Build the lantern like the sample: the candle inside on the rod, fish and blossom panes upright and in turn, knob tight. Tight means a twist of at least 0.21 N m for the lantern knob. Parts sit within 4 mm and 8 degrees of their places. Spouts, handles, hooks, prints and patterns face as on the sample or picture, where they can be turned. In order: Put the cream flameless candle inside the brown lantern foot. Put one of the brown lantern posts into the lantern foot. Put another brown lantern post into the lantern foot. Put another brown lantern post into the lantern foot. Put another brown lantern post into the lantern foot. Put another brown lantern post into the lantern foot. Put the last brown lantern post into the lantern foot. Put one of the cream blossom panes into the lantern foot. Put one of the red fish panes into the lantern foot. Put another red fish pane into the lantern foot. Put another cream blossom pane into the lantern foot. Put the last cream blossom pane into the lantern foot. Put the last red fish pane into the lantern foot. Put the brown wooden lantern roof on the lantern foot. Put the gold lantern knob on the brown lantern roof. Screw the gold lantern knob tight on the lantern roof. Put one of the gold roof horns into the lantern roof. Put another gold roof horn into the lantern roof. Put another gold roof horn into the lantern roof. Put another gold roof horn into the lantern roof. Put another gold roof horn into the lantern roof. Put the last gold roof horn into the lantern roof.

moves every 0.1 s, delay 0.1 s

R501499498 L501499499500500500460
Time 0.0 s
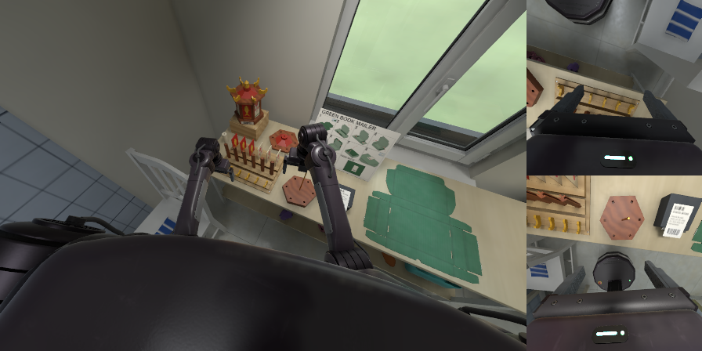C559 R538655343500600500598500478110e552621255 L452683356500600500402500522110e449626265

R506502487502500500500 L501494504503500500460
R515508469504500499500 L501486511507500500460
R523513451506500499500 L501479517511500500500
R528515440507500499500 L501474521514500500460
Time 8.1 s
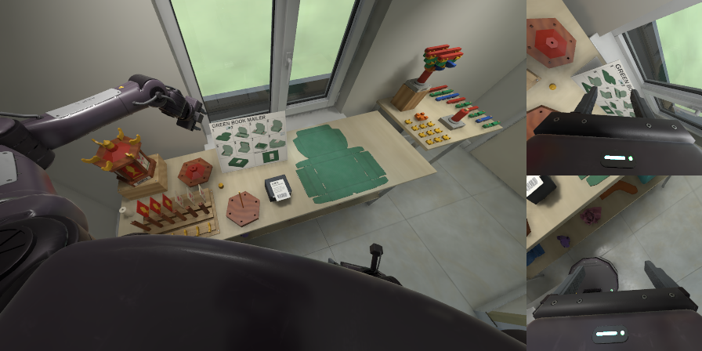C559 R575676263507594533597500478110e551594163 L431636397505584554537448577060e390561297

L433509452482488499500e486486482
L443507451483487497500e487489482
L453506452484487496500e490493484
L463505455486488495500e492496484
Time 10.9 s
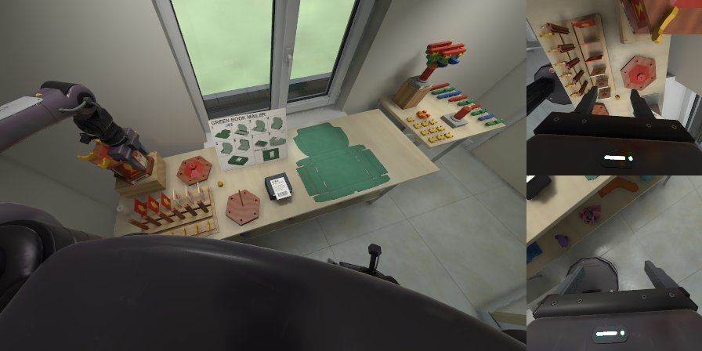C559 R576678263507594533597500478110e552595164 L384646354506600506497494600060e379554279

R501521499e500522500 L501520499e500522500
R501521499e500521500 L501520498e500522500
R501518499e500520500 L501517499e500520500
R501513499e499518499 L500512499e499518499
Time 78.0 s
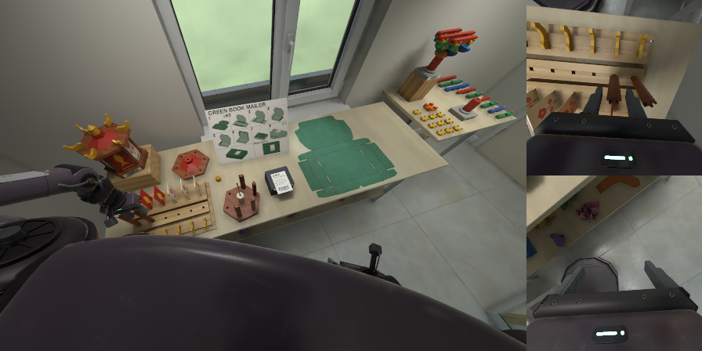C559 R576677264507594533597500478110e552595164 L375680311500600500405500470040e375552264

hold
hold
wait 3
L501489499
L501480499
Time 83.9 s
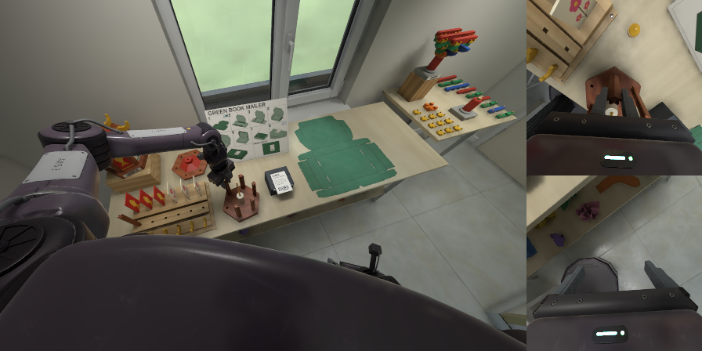C559 R575677264507594533597500478110e551595164 L460680346500600500556500583024e407574310

L500499499
hold
hold
hold
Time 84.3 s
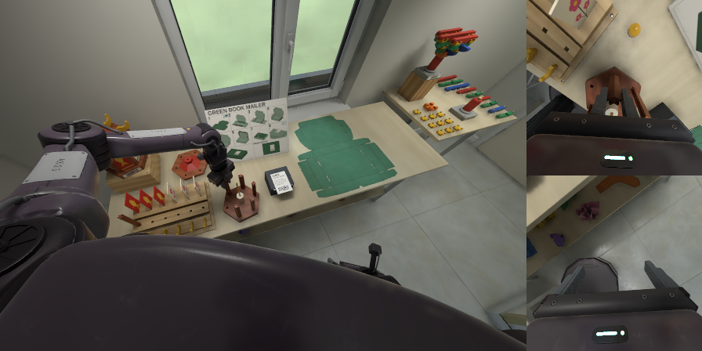C559 R575677263507594533597500478110e551595163 L460680345500600500556500583024e407574309

hold
hold
L500499499500500500518
hold
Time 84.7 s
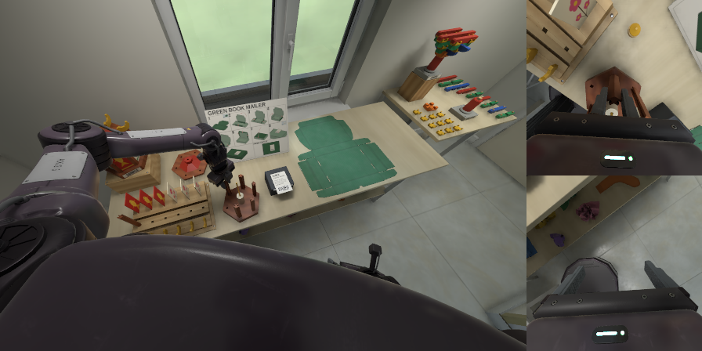C559 R575677263507594533597500478110e551594163 L460680346500600500556500583024e407574309

hold
hold
hold
hold
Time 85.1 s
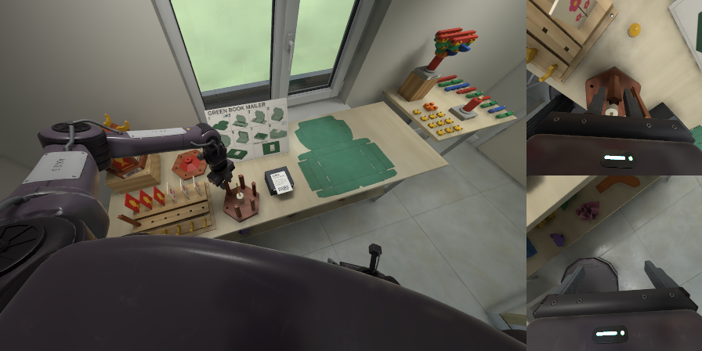C559 R575677263507594533597500478110e551594163 L460680345500600500556500583040e407574309

hold
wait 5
L500488499
L500478499
L500476499
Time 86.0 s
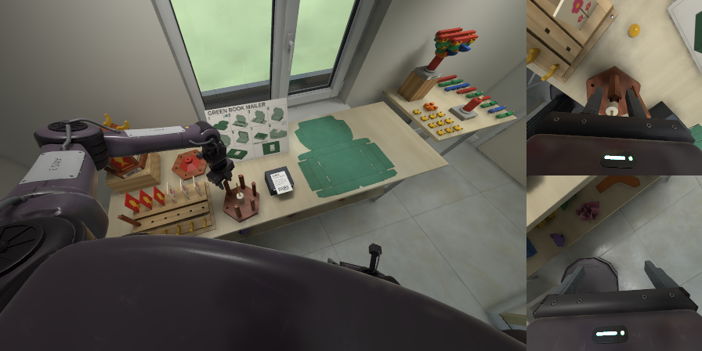C559 R575677263507594533597500478110e551594163 L460677345500600500556500583042e406573309

L498479498
L490485495500502500500
L478490491500504500500
L463493484500507500500
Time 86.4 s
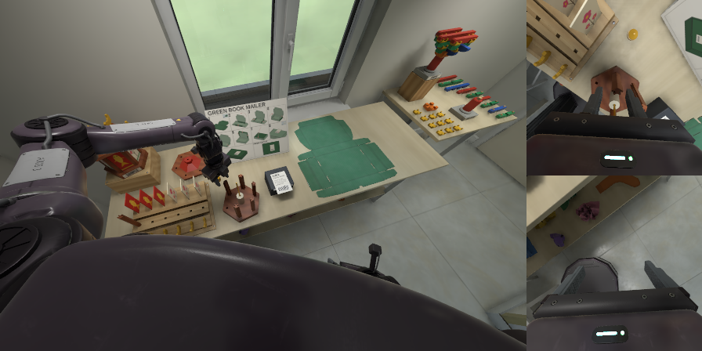C559 R575677263507594533597500478110e551594163 L456669344500600500557500582042e402570307

L451494479500510500500
L445495476500511500500
L443496476500511500500
L443498476500511500500
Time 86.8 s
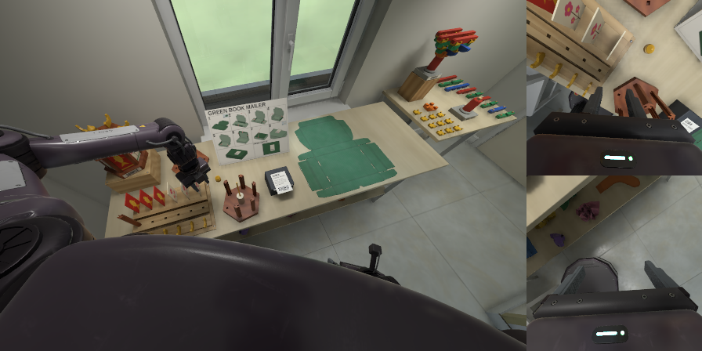C559 R575677263507594533597500478110e551594163 L435667336500600500569500573042e389564294

L443498476500511500500
L443498476500512500500
L443498476500512500500
L442499476500511500500
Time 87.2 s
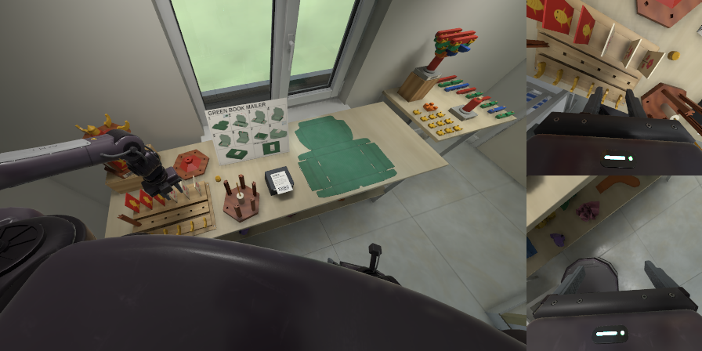C559 R576677264507594533597500478110e552595163 L410666326500600500580500559042e378557275

L443499477500511500500
L443499477500512500500e494489470
L443500476500512500500e496491471
L445501477500511500500
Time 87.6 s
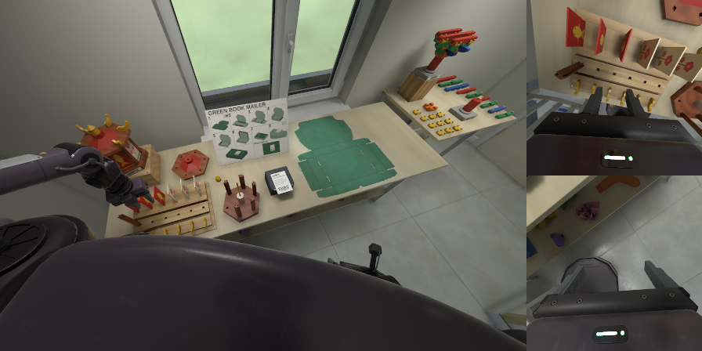C559 R576677264507594533597500478110e552595164 L384666316501600500589500545042e374551260

L449502478500510500500
L459504482500509501500
L471506487500506501500
L485509494500503500500
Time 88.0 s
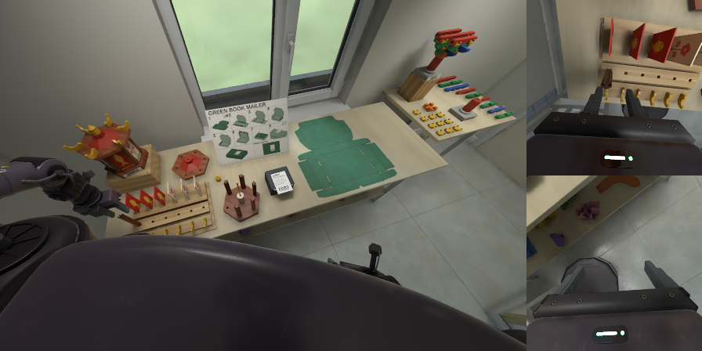C559 R576677264507594533597500478110e552595164 L363668307500600500595500531042e374548254

L495512498
L500516499
L501518500501500501500
L501518500
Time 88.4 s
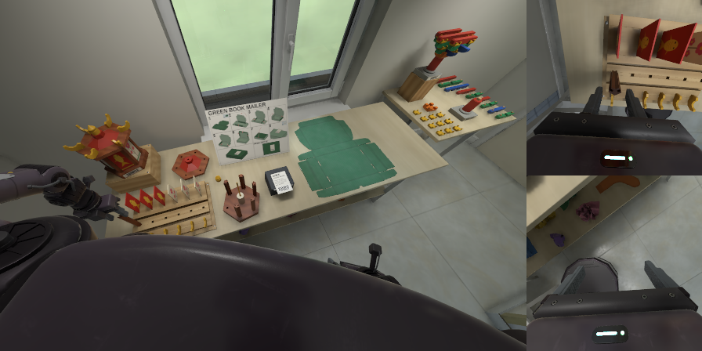C559 R576677264507594533597500478110e552595164 L361674306501600499595499530042e374549257

L501515499
L501508499500500500500
hold
L501499499
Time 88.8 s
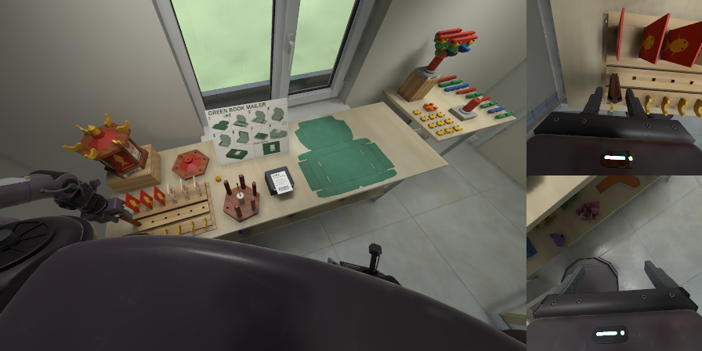C559 R576677264507594533597500478110e552595164 L361680306500600500595500530042e374551261

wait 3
L500499499500500500460
L501499499500500500460
L501499499500500500460
hold
L500499500500500500465
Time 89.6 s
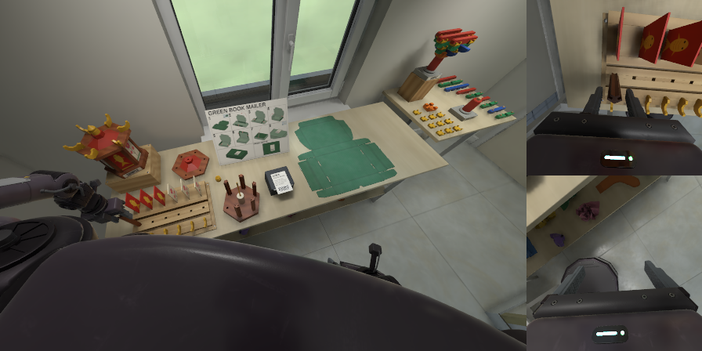C559 R576677264507594533597500478110e552595164 L361680306500600500595500530042e374551261

hold
hold
L501499499
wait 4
L501489499
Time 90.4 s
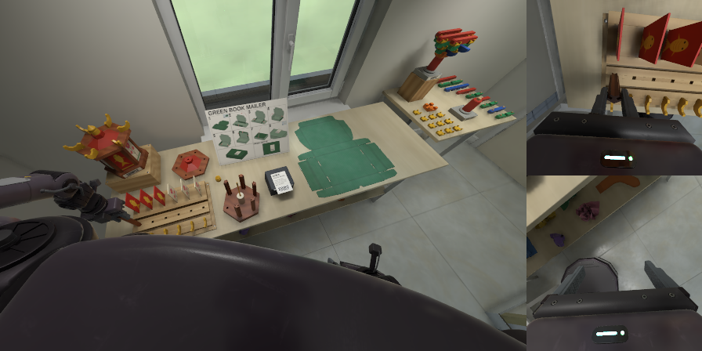C559 R576677264507594533597500478110e552595164 L361680306501600500595500530024e374552261

L501480499
L502479500
L505483500500502500500
L515488503500506500500
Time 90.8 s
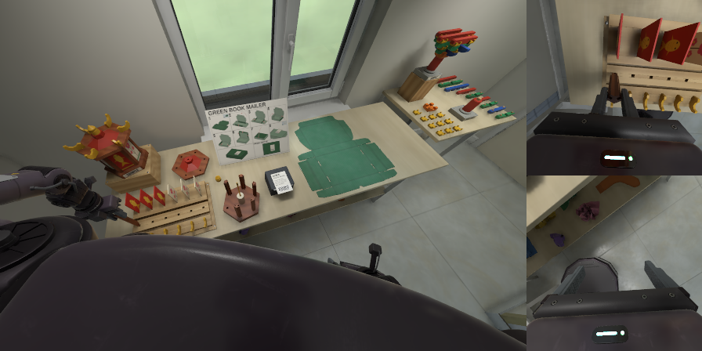C559 R576677264507594533597500478110e552595164 L361674306500600500595500530024e374549257

L528491506500511500500
L543493508500517500500
L554494511500521500500e500504505
L559495512500524500500e500508509
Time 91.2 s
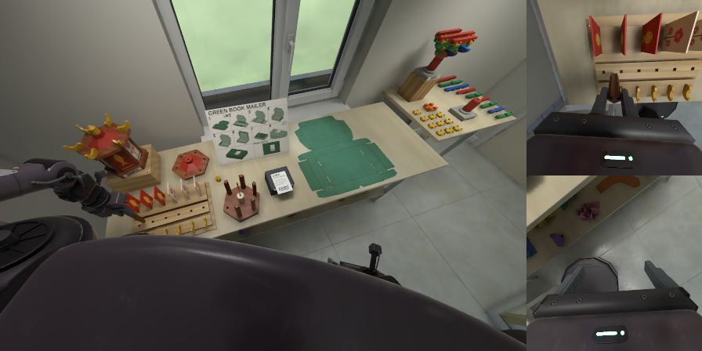C559 R576677264507594533597500478110e552595164 L370670308500600500598500518024e374548256

L560496512500525500500
L560497512500524500500
L561497512500524500500
L560497512500524500500
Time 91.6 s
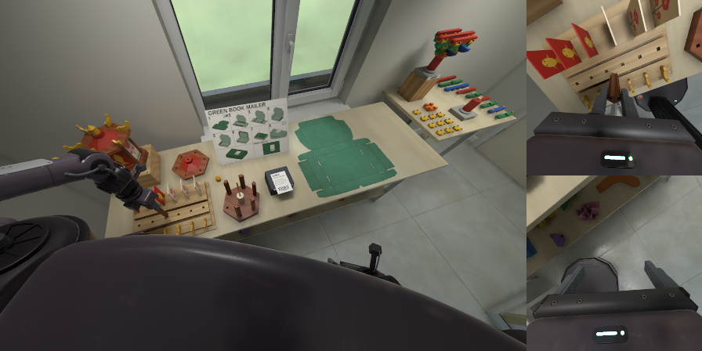C559 R576677264507594533597500478110e552595164 L398668314500600500597500477024e374551262

L560498511500524500500
L560499511500525500500
L560499512500524500500
L561499512500524500500e525517546
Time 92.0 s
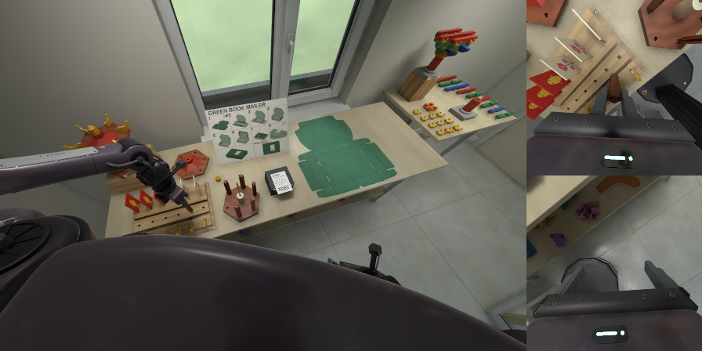C559 R576677264507594533597500478110e552595164 L424667320500600500582500443024e379559277

L559500512500524500500
L553501510500522500500
L545503507500518500500
L531505505500512500500
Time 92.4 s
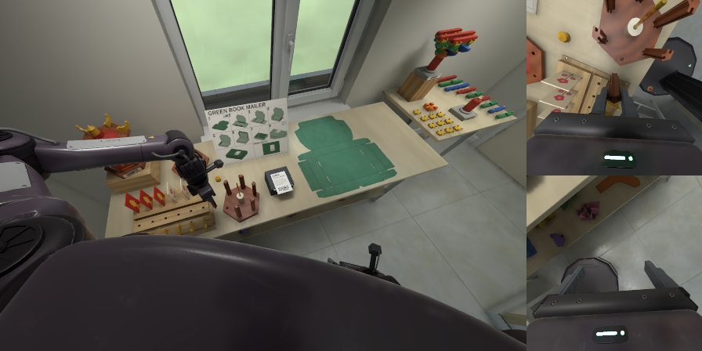C559 R575677264507594533597500478110e551595163 L447668325499600500559500420024e391566296

L516507503500506500500
L506511500
L502513499501501499500
L500508499
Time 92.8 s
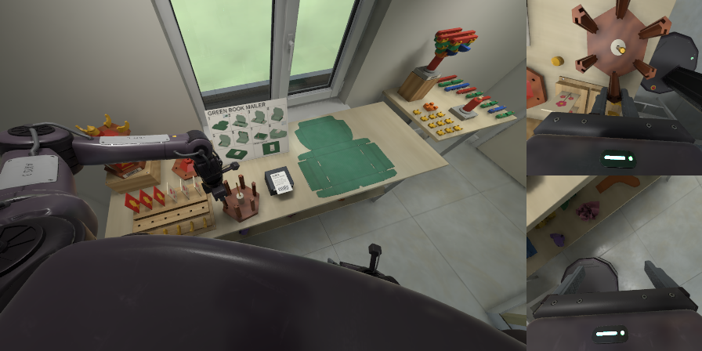C559 R575677263507594533597500478110e551594163 L458672327499600499546500411024e397570303

L500502499500500500500
hold
hold
hold
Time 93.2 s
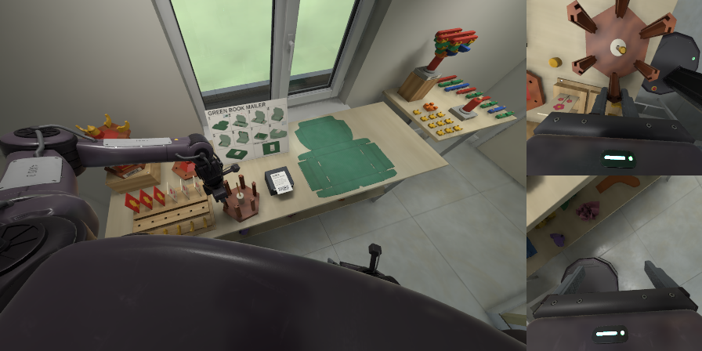C559 R575677263507594533597500478110e551595163 L459674327500600500546500411024e398571303

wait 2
L500500499
L500500499500501500500
L500501499
L501501499
L501502499
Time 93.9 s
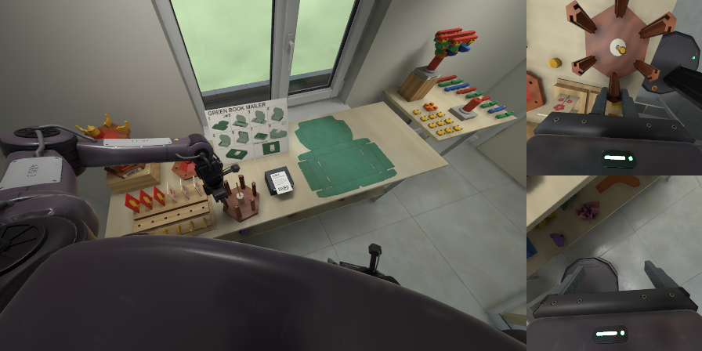C559 R575677263507594533597500478110e551595163 L459674327500600500545500411024e398571303

L500504499
L500505499
L500505499
L500505499
